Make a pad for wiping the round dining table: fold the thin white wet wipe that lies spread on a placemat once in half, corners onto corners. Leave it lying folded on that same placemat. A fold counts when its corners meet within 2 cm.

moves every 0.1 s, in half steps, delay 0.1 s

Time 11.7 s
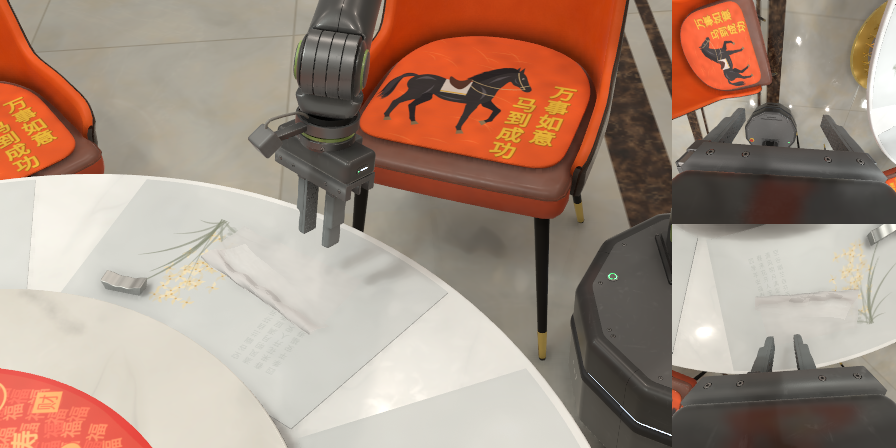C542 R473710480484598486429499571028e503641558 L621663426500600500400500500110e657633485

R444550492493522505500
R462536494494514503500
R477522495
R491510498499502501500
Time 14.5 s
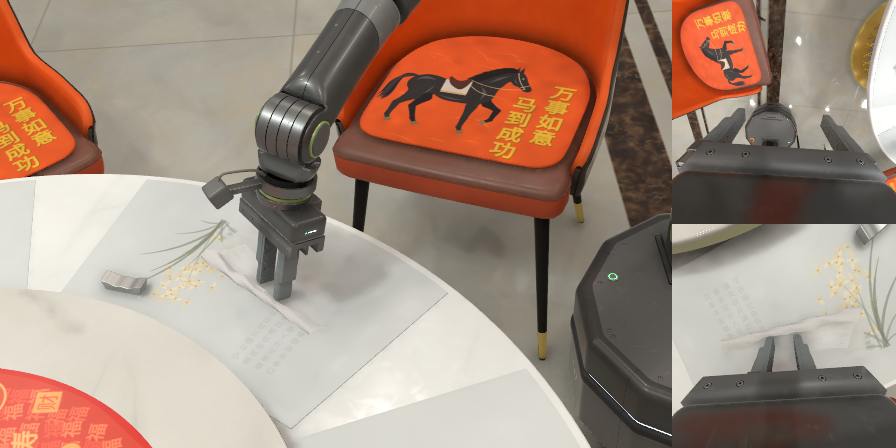C542 R460727478479597485441500580028e511652545 L621663426500600500400500500110e657633486

hold
hold
hold
hold
R502500504500500500490
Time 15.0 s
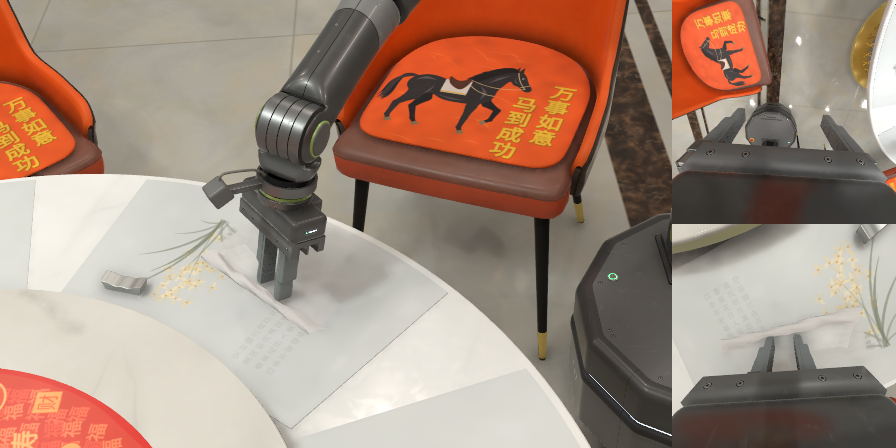C542 R460727479479597485441500580028e511652546 L621663426500600500400500500110e657633485

R502502504500500500490
R501502501500500500490
hold
hold
R503502503500500500491
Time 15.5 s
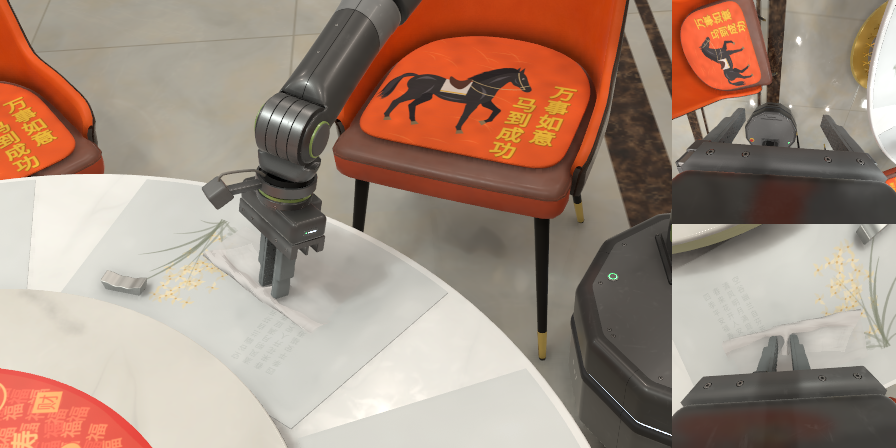C542 R460727478479597485441500580018e511652545 L621663426500600500400500500110e657632485

R503502503500500500491
R502502504500500500495
hold
hold
hold
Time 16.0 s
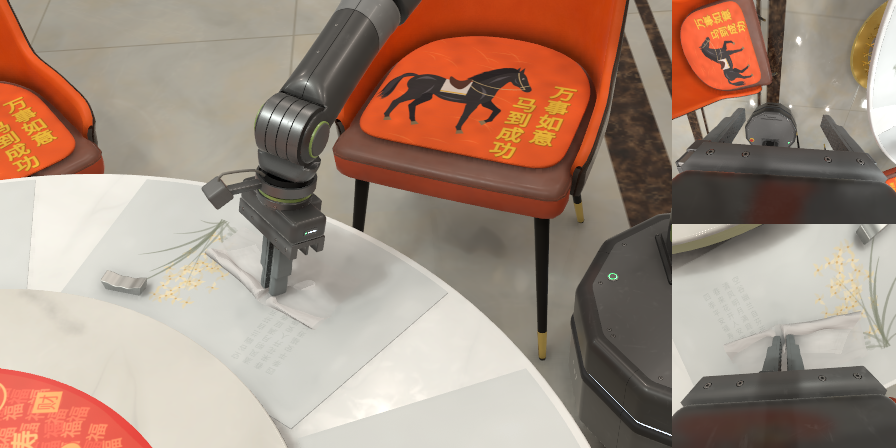C542 R460727478479597485441500580008e511652545 L621663426500600500400500500110e657632485

hold
hold
hold
R505490507499498501500
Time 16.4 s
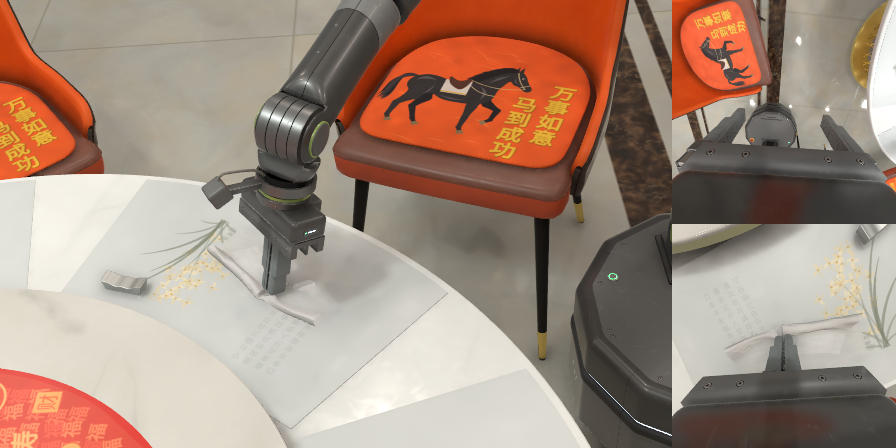C542 R460727478479597485441500580002e511652545 L621663426500600500400500500110e657632485

R506478511499494501500
R509472522500488500500
R516474533500482500500
R520482540500478500500
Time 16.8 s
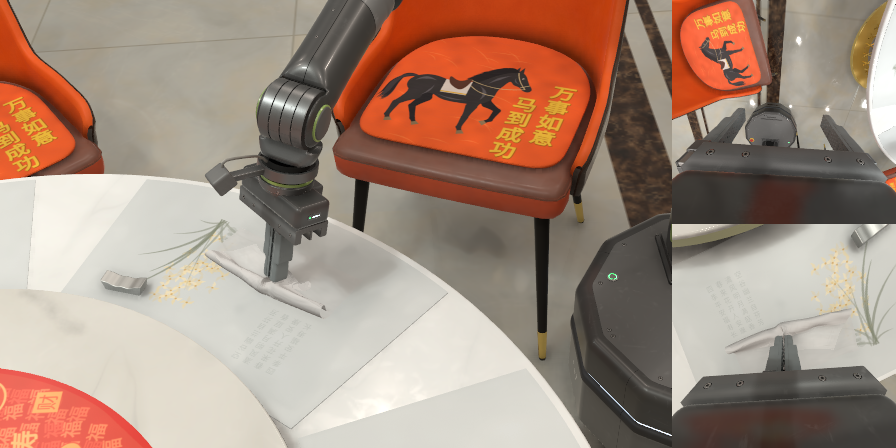C542 R461723482480597484435500576002e508650551 L621663426500600500400500500110e657633485

R522494542500476500500
R519508539500478500500
R514516532500482500500
R509518522500488500500
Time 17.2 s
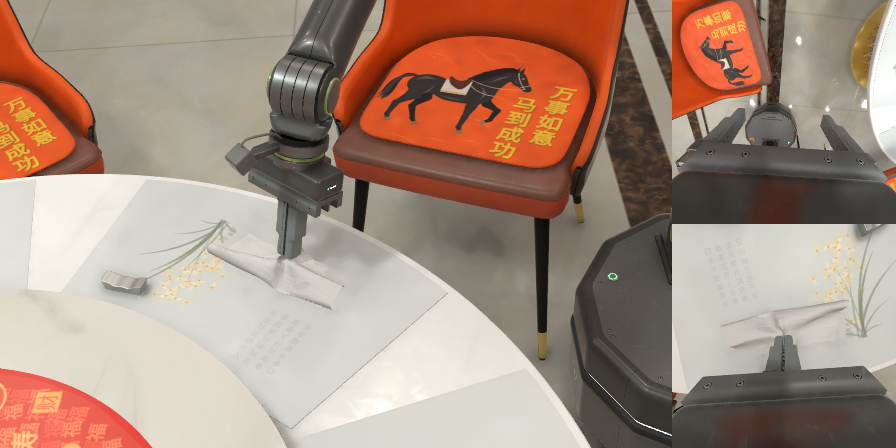C542 R465723490483597480424499565002e506646562 L621663426500600500400500500110e657633485

R506516511499494499500
R503510506
hold
hold
